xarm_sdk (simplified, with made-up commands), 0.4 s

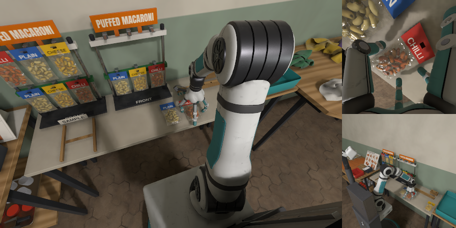R 488 -133 26, -1 0 -100, -1 -100 0, 101, tips 0 -59 146, 113 -36 129, 35 47 147, -35 47 147, -111 -36 131. Base. Camera 12 161 680, 57 -20 -79, -33 -94 0
arm.set_servo_cartesian([488.4, -133.0, 25.5, 179.8, 0.3, -0.8])
arm.set_gripper_position(545)
arm.move_thumb(0.0, -58.9, 146.4)
arm.move_index(112.5, -36.4, 129.2)
arm.move_middle(34.7, 47.3, 146.6)
arm.move_ring(-34.5, 47.3, 146.5)
arm.move_little(-111.3, -36.0, 130.7)
base.move(0.0, 0.0, 0.0)

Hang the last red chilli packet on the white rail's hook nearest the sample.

arm.set_servo_cartesian([489.0, -133.0, 16.3, 179.7, 0.2, -0.7])
arm.set_gripper_position(550)
arm.move_thumb(0.0, -59.6, 146.9)
arm.move_index(112.6, -36.3, 129.2)
arm.move_middle(34.5, 46.8, 146.6)
arm.move_ring(-34.3, 47.0, 146.5)
arm.move_little(-113.3, -36.6, 128.7)
base.move(-0.1, 0.1, 0.0)
